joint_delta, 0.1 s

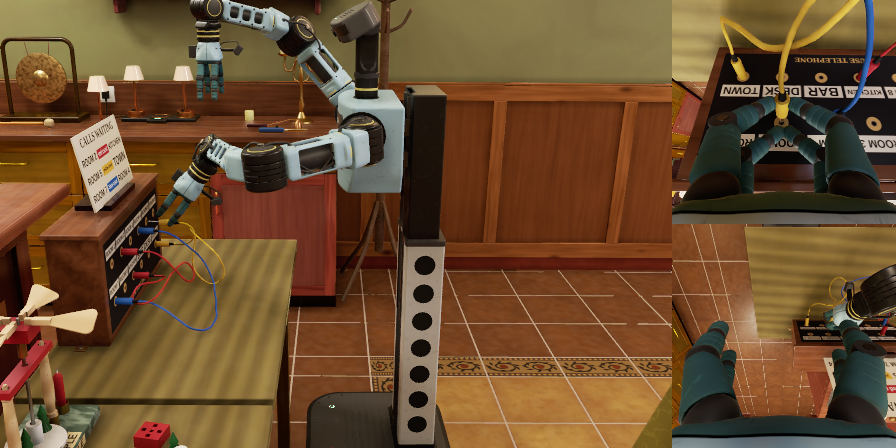R joints 144 7 -122 60 146 -102 -47, 471 -54 479, 0 0 -100, 0 100 0, 112, tips 19 -66 131, 19 66 131, -19 66 131, -19 -66 131. L joints 85 43 -92 110 48 -73 -17, 571 132 186, 61 -1 -79, 1 100 0, 10, tips 18 11 131, 19 -15 131, -19 -6 130, -19 6 130. Torso joints 714. Base. Camera 165 1859 749, -2 -95 -32, -100 2 1

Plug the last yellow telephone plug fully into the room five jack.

L500485503465506511483490t500493498i500512496m500508497r500492497 B500500500
